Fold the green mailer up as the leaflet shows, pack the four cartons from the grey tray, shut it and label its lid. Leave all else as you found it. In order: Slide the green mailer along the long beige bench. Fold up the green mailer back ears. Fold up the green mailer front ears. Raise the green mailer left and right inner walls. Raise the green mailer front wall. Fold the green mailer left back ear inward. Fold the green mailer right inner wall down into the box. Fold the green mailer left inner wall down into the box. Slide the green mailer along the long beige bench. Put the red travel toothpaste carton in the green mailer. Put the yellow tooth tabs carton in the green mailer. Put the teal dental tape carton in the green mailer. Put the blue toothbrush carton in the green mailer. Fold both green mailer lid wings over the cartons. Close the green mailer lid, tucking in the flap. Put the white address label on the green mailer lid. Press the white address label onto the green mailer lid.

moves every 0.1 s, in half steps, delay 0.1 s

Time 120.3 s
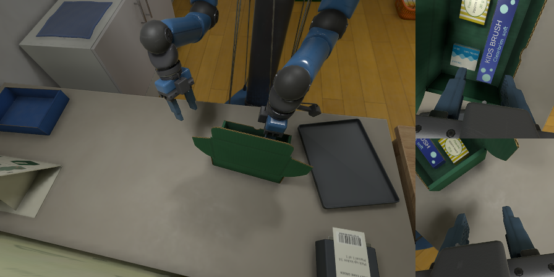C561 R472638351517594469433488426048e488614438 L536652335489599498523504597050e582610403

R495488475500482504500 L583466457498480520500
R493488475500482502500 L583466457496480520500
R491488473500484502500 L586466455496482520500
R491488473498484504500 L582466455498484520500
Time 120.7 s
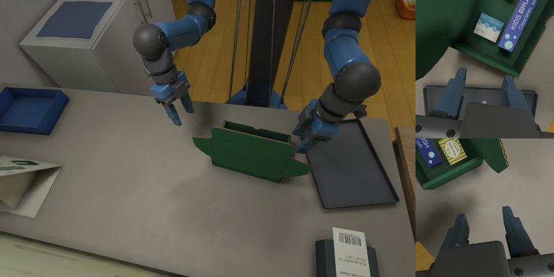C561 R471635346518594471443486419048e485611431 L553645326475597494508508599050e591611402

R493488475498482504500 L568464447496492516500
R495488475500482504500 L551464443493504509500
R493488473500484504500 L518466448492518499500
R495490471500484504488 L485474454493530491500
